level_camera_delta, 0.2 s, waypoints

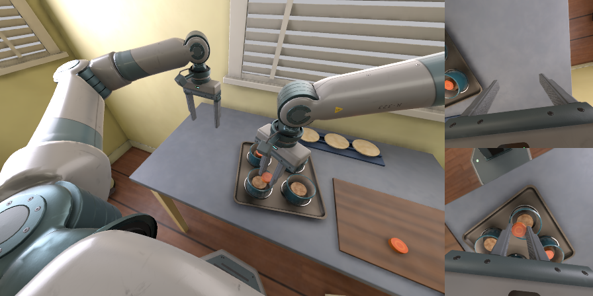R 147 414 258, 1 100 -1, -57 1 82, 35. L -72 376 504, 1 100 0, -89 0 45, 103. Base. Camera 502, 0 73 68, 100 0 0

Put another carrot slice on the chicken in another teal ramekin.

R484506510501499501498 L501499499500500500500 B500499500
